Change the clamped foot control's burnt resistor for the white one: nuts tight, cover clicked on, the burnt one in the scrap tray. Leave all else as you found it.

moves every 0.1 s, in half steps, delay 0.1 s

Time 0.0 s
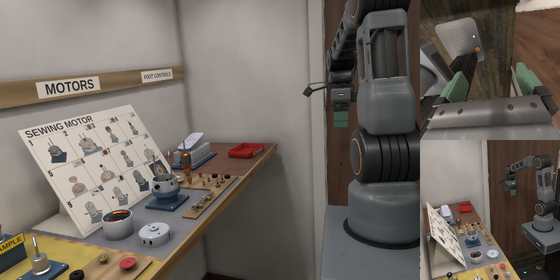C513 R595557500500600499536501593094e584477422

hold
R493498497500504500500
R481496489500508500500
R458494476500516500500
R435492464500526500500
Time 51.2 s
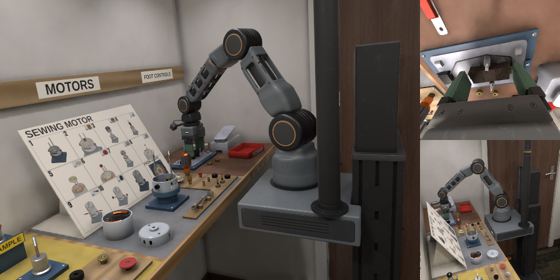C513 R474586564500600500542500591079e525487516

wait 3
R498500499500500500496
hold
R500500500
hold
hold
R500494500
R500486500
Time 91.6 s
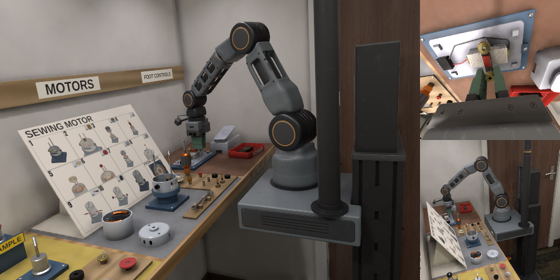C513 R479582561499600500542500591017e531484512

hold
hold
R503500499501500498510
R503500499501500498504
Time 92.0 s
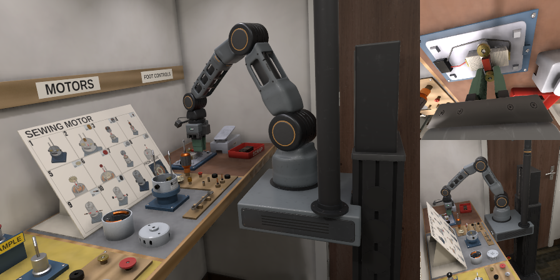C513 R479584561499600500542500591017e530484513

R503500497
R516502484
R530502474
R529500489
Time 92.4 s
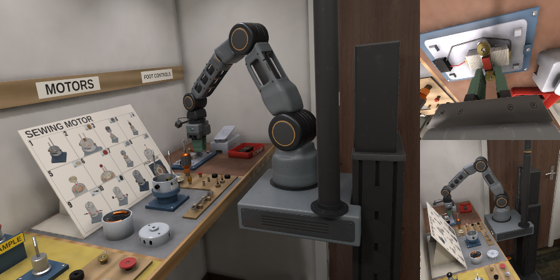C513 R480584560500600500542500591022e531484512

R513500511
R472498533
R438498540
R441500524
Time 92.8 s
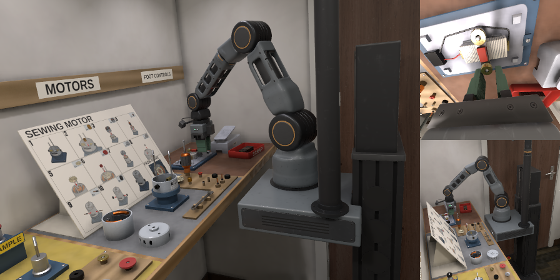C513 R482584561500600500542500591023e531484513

R472500495
R526500469
R562500462
R557500477
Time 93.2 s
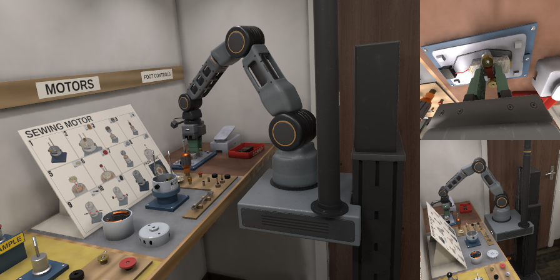C513 R477584562500600501542499591023e528485514

R526498505
R472500531498500499500
R438500538
R442500522
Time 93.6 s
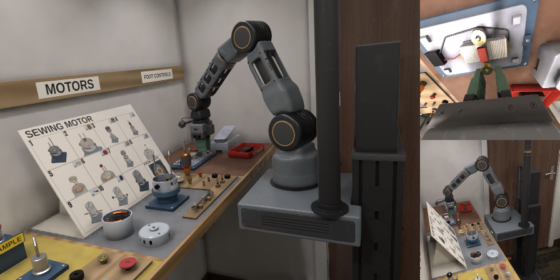C513 R482584561500600500542500591022e531484513

R475498493
R528498469
R562500462
R557500477
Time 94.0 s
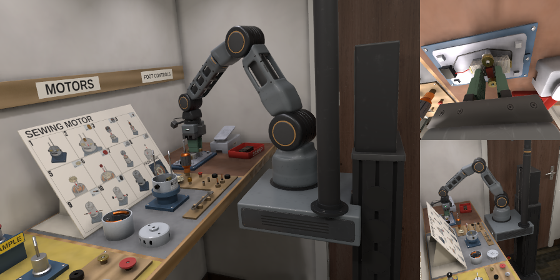C513 R477584562500600500542499591022e528485514

R525500507
R472500531
R438500538
R442500522
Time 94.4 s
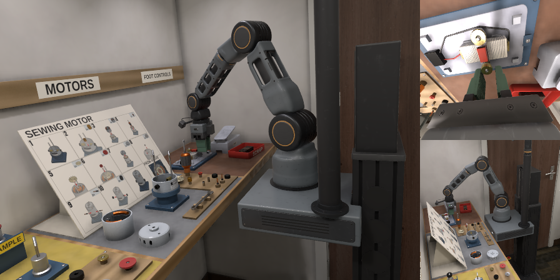C513 R482584561500600500542500591022e531484513

R475500493
R528500469
R562500462
R557498477
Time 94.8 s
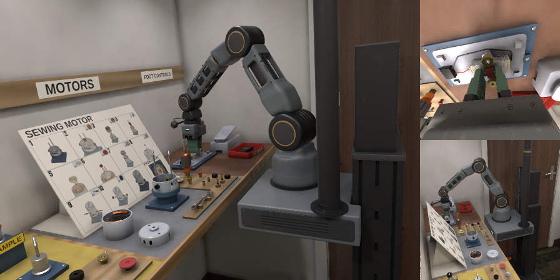C513 R477584562500600500542499591023e528485514

R525498507
R474500531
R438500538
R442500522
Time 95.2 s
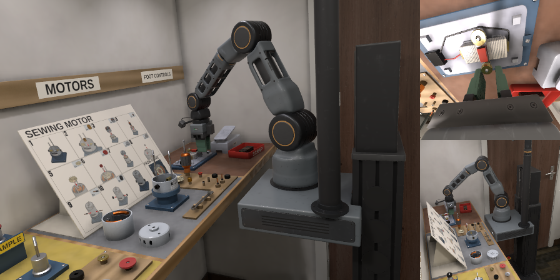C513 R482584561500600500542500591023e531484513

R475500493
R526500469
R562500462
R557500477
